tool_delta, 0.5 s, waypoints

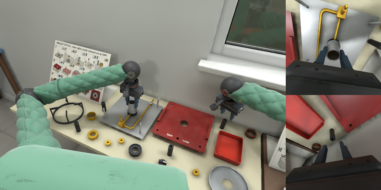R 422 626 632, 28 94 20, -58 -1 81, 40. L -46 647 720, 0 100 0, -88 0 47, 40. Base. Camera 731, 1 63 78, 100 -2 0

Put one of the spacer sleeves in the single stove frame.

R500500500500500500500 L500501500500500499518 B500500500
